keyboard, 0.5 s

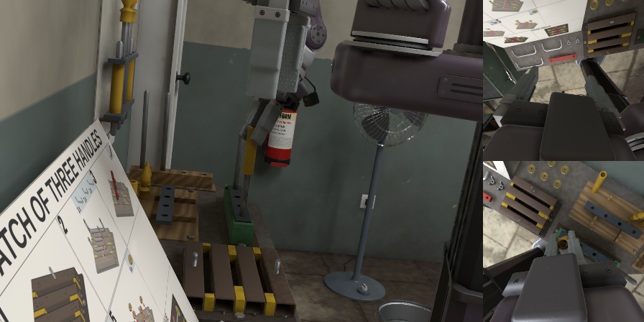R 44 186 1016, -36 86 -36, -71 0 70, 21. L 42 50 591, -1 100 0, 29 0 96, 94. Camera 386, 3 23 97, 99 -13 0

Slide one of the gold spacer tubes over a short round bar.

R> f67 x20
